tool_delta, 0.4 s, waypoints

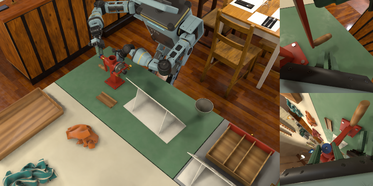R -291 1311 1467, 20 43 -88, 43 77 48, 36. L -230 1430 1511, -71 70 -2, -4 -1 100, 13. Base. Camera 1501, 0 76 65, 100 0 0

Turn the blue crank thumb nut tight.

R501500501501499500464 L499500500500500499500 B500499500
